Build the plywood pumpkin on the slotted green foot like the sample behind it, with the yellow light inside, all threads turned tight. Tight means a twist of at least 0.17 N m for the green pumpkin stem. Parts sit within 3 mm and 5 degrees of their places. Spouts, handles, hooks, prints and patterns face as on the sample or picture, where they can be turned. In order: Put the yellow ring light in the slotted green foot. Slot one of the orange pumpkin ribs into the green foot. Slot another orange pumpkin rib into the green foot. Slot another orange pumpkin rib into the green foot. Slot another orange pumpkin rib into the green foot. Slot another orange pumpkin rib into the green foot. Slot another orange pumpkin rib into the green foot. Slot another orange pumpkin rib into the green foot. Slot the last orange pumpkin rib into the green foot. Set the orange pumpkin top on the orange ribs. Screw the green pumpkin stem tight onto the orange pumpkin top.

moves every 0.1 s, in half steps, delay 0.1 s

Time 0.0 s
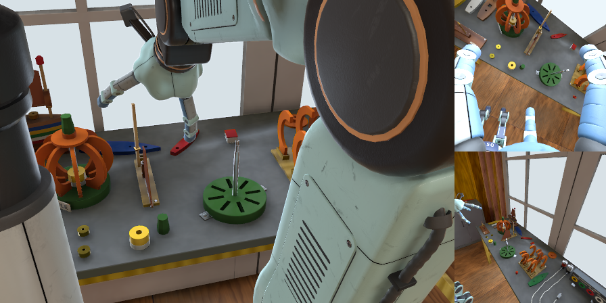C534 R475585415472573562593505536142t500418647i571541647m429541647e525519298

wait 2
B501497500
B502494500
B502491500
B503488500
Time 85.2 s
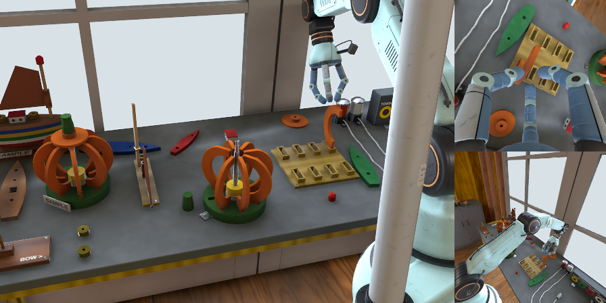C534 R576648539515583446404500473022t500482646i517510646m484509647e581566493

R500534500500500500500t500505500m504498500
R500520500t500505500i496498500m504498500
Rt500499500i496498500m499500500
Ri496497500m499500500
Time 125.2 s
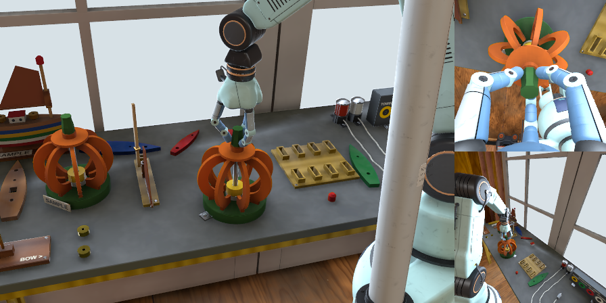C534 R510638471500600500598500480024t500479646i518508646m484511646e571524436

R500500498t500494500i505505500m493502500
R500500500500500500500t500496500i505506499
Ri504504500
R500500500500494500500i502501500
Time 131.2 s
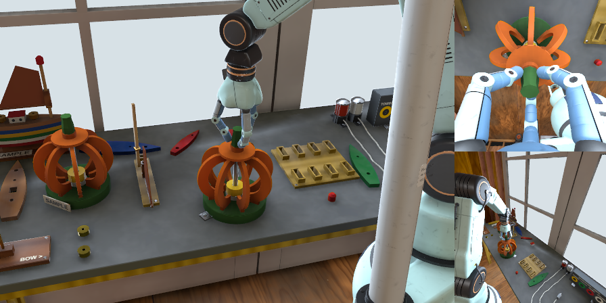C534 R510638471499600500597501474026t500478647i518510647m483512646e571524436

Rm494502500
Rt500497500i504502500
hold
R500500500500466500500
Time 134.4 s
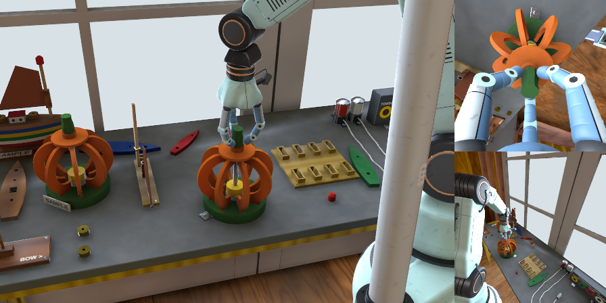C534 R510638472500600500530500405025t500479648i517510648m482510648e571524436

R500500500500532500500t500525487i474486482m527485482
R498500500500574500500t500535478i464480468m538479468
R500500498500598500500t500534478i463480467m537477467
R500498498500606500500
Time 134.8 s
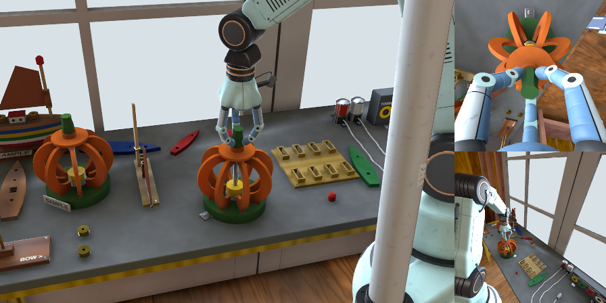C534 R510638472500600500485500401019t500482646i516507646m485511646e571525436

R500498498500604500500t500532479
R500498498500606500500i462482468m535475468
R500496500500604500500
R500496500500606500500
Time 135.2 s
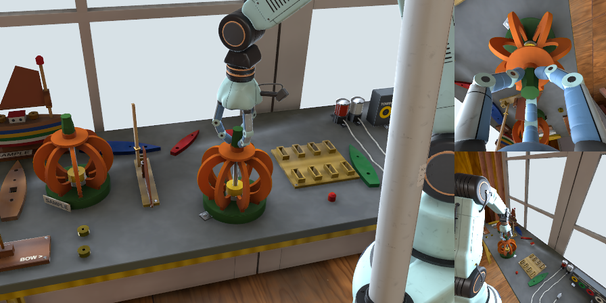C534 R510638471500600500426500433019t500482646i515507646m485511646e571525436

R500498500500606500500
R500498500500606500500
R500498500500606500500
R500498500500606500500
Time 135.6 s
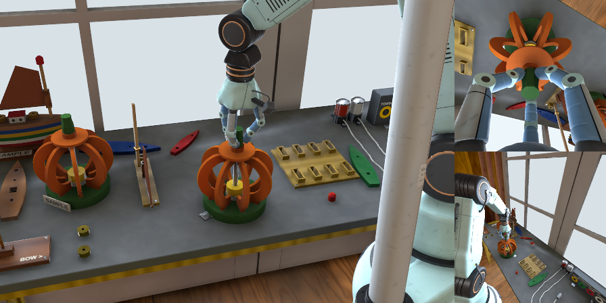C534 R510638471500600500401500515019t500483646i515507646m485511646e571525436

R500498500500604500500
R500496500500606500500i462482468m535474468
R502496500500606500500
R502498500500604500500
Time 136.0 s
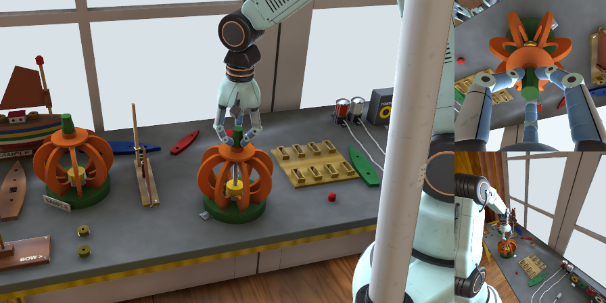C534 R510638471500600500440500580019t500483646i515508646m485511646e571525437

R502498500500606500500
R502496500500604500500
R502496500500584500500i461483468m534473468
R502498500500560500500
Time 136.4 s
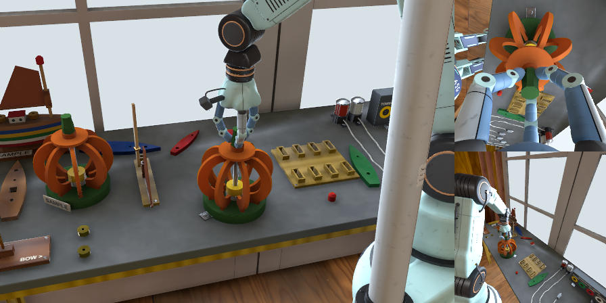C534 R510638471500600500508500600019t500483646i515508646m485511646e571525437

R502498500500544500500
R504496499500540498500
R504498499500538498500
R504498497502538500500
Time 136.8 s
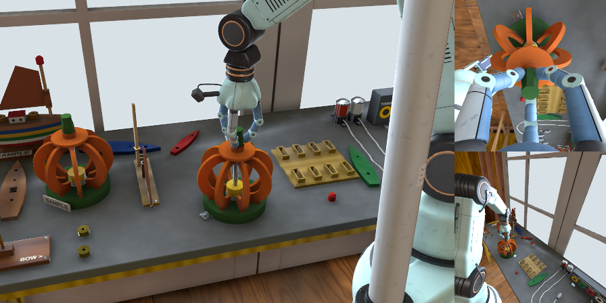C534 R510638472500600500539500592019t500483646i515508646m485510646e570525437

R504496497502538500500
R504496497500538500500
R504498497500540500500
R504496497500538500500
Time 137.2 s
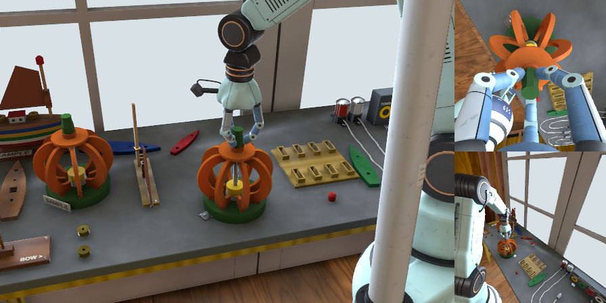C534 R510638472500600500564500577019t500483646i515508646m485510646e571525436

R502496498500532498500
R502498498500522498500t500532480i460484467m534472468
R502496498500516500500
R504496497500512500500
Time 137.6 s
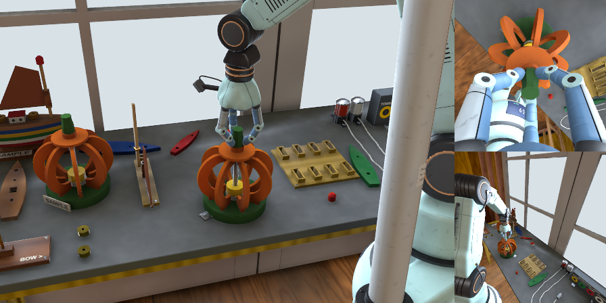C534 R510638472500600500576500565019t500483646i515507646m485511646e570525437

R504498497500512500500
R500500500500496500500
Ri460485467m533471467
hold
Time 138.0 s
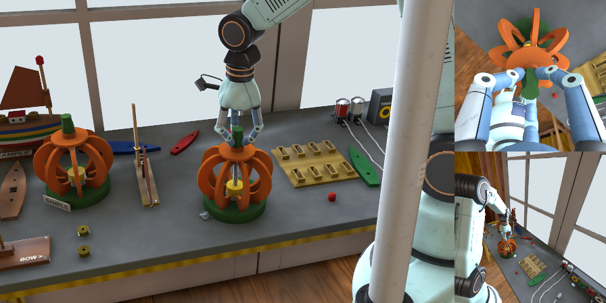C534 R510638472500600500577500564019t500483646i515508646m484510646e570525437

hold
hold
Rt500517492i478490487m520485487
Rt500501500i499500500m501500500
Rt500498500i501501500m498501500
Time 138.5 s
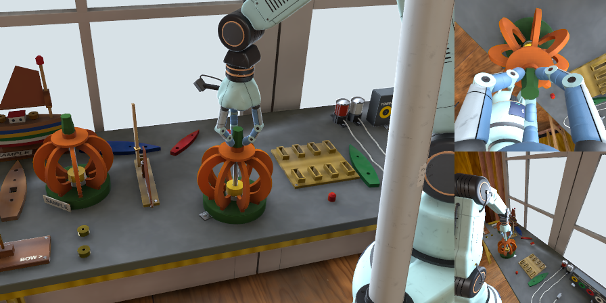C534 R510638472500600500577500564022t500481647i516508647m484512647e570525437

Rt500496500i503502500m497501500
Rt500491499i508505499m492503499
Rt500489500i509506500m491503500
Rt500494500i507505500m494502500
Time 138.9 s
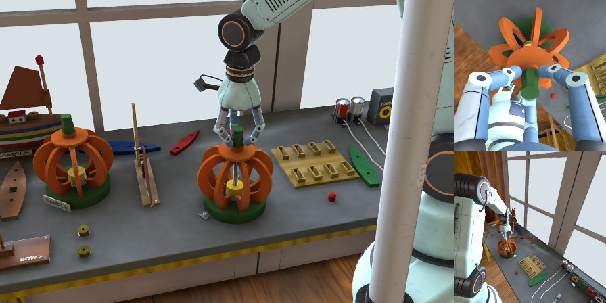C534 R510638472500600500577500564040t500471646i524513646m476514646e570525437

Ri503502500
Ri500501500
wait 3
R500484500
R500466500
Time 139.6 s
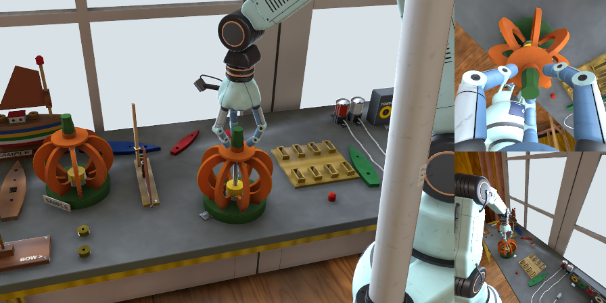C534 R510638472500600500577500564042t500471646i525515646m475515646e571524436

R502442498500498502500
R505420495503496504500t500493500i506503500m494503500
R517414490510484513500t500491500i508504500m492504500
R528424482520472523500
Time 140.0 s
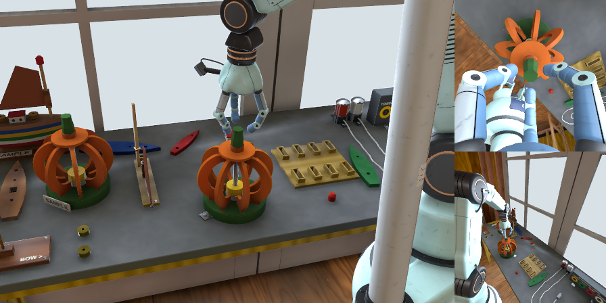C534 R510624471497600502575501566048t500467646i528516646m472516646e581520430

R537442476527464532500
R541460474531460534500
R541474474535460531500
R537484476534464525500
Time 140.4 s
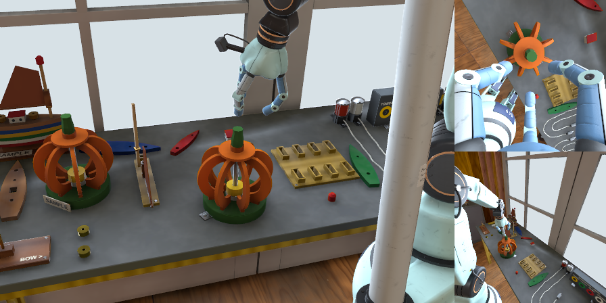C534 R518613466472594519554499584060t500462646i533519646m467519646e606517415

R528490482527474518500
R517496490518484512500
R506500497509492507500
R502500500
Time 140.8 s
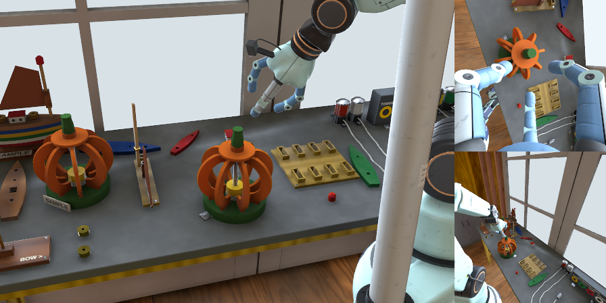C534 R522611463456585529539489591060t500462646i533519646m467519646e618518409

hold
hold
hold
hold
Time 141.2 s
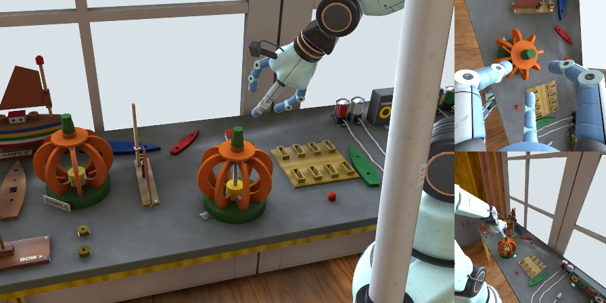C534 R522611463456585529539489591060t500462646i533519646m467519646e618518409

hold
hold
hold
hold
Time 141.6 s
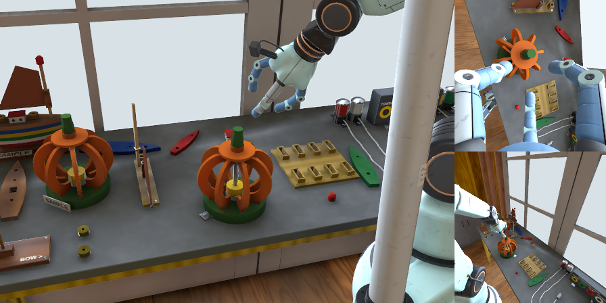C534 R522611463456585529539489591060t500462646i533519646m467519646e618518409

done
